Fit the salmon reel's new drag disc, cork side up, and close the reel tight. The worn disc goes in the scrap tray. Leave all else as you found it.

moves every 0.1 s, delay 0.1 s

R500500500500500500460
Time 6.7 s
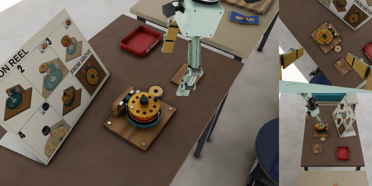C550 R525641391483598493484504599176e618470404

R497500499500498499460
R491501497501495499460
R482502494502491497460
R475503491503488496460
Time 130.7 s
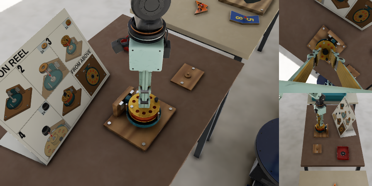C550 R504659382500600500503500600038e592497396

hold
hold
hold
R500500500500508500500
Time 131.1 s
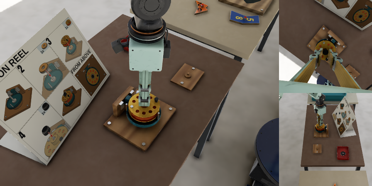C550 R504659382500600500503500600025e592497396

R500500500500523500500
R500500500500536500500
R500501500500541500500
R500501500500541500500
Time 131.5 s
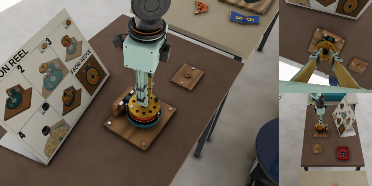C550 R504659382500600500539500592025e592497396

R500501500500541500500
R500501500500542500500
R500501500500541500500
R500501500500541500500
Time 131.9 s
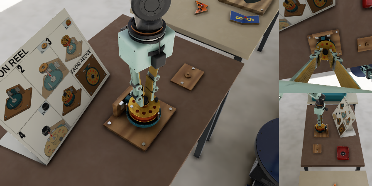C550 R504659382500600500585500553025e592497396

R500501500500541500500
R500501500500542500500
R500501501500541500500
R500501501500541500500
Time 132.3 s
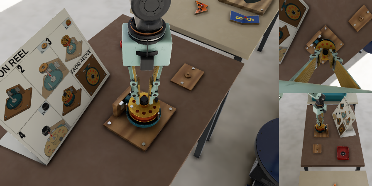C550 R503659382500600500600500495025e592497395

R500501500500541500500
R500501500500541500500
R500501500500542500500
R500501501500542500500
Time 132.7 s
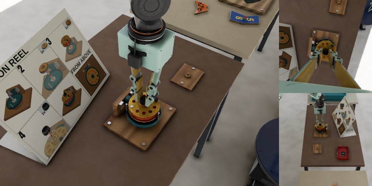C550 R503659382500600500580500440025e592497396

R501501501500541500500
R501501500500541500500
R501501500500541500500
R501501500500541500500
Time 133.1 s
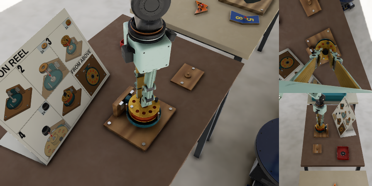C550 R503659382500600500531500405025e592497396

R501501500500541500500
R501501500500541500500
R501501500500542499500
R501501500499542500500
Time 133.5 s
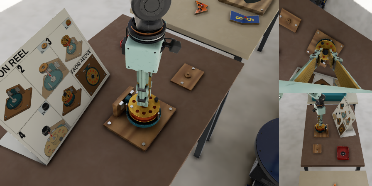C550 R503659382500600500471500404025e592497396

R501501500500541500500
R501500500500541500500
R500500500499541499500
R501500500499541500500
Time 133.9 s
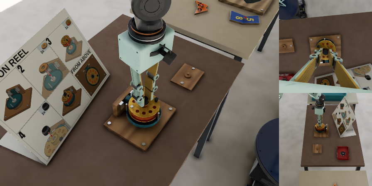C550 R503659382500600500422500438025e592497395

R500500500500541500500
R501500500500542500500
R500500500500541500500
R500500500500541500500
